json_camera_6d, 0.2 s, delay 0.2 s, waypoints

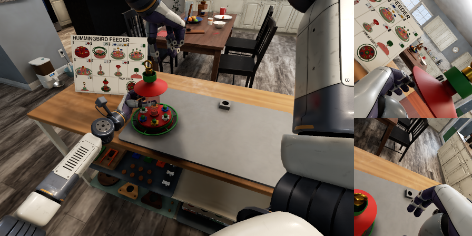R -35 -178 465, 0 72 69, 66 -52 54, 40, tips 14 19 124, 24 74 125, 6 74 125, -10 40 66, -21 39 60. L -112 -89 660, 90 -29 31, 43 62 -65, 78, tips 15 0 125, 21 -92 126, 4 -92 125, -12 -92 122, -28 -94 107. Base. Head -33 44. Camera 546, 0 -72 -69
{"right": {"position": [-0.035, -0.178, 0.465], "rotation": [-0.749, -0.461, 0.477, 0.663, -0.520, 0.539], "gripper": 0.040, "thumb": [0.014, 0.019, 0.124], "index": [0.024, 0.074, 0.125], "middle": [0.006, 0.074, 0.125], "ring": [-0.010, 0.040, 0.066], "little": [-0.021, 0.039, 0.060]}, "left": {"position": [-0.112, -0.089, 0.660], "rotation": [0.001, -0.724, -0.690, 0.426, 0.624, -0.654], "gripper": 0.078, "thumb": [0.015, 0.000, 0.125], "index": [0.021, -0.092, 0.126], "middle": [0.004, -0.092, 0.125], "ring": [-0.012, -0.092, 0.122], "little": [-0.028, -0.094, 0.107]}, "base": [0.000, 0.000, 0.000], "head": [-0.573, 0.761]}

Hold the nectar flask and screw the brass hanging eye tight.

{"right": {"position": [-0.037, -0.177, 0.464], "rotation": [-0.747, -0.455, 0.484, 0.665, -0.517, 0.539], "gripper": 0.040, "thumb": [0.015, 0.019, 0.124], "index": [0.023, 0.075, 0.124], "middle": [0.006, 0.074, 0.125], "ring": [-0.010, 0.040, 0.066], "little": [-0.022, 0.039, 0.059]}, "left": {"position": [-0.191, -0.077, 0.638], "rotation": [0.010, -0.725, -0.688, 0.423, 0.627, -0.654], "gripper": 0.077, "thumb": [0.015, -0.001, 0.125], "index": [0.021, -0.094, 0.126], "middle": [0.004, -0.093, 0.125], "ring": [-0.012, -0.093, 0.122], "little": [-0.028, -0.094, 0.107]}, "base": [0.000, 0.000, 0.000], "head": [-0.565, 0.760]}
